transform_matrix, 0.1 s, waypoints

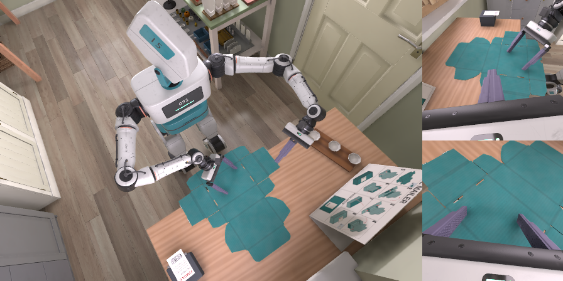R 494 13 800, 50 37 -78, 59 -81 0, 128. L 571 226 953, 19 -79 -58, -96 -28 7, 0. Base. Camera 742 -133 1954, -39 14 -91, 53 84 -9
right matrix: 0.631 0.590 0.504 0.494 0.461 -0.807 0.368 0.013 0.625 0.000 -0.781 0.800; gripper: 0.128
left matrix: 0.216 -0.958 0.187 0.571 -0.547 -0.278 -0.790 0.226 0.809 0.068 -0.584 0.953; gripper: 0.000
base: 0.000 0.000 0.000

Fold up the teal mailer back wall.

right matrix: 0.640 0.587 0.495 0.495 0.465 -0.809 0.359 0.010 0.611 0.001 -0.791 0.792
left matrix: 0.014 -1.000 -0.004 0.568 -0.523 -0.004 -0.852 0.225 0.852 0.014 -0.523 0.981
